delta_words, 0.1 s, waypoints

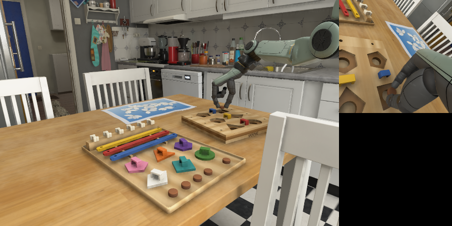R 231 254 990, 0 100 0, -96 0 27, 6, tips 19 38 149, 21 74 150, 8 53 85, -13 49 76. Camera 321, -1 28 96, 100 2 0

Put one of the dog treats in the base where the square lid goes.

R down 22 away 4 tipaway 0 close 3t501503499i501497500m500500500r500499501
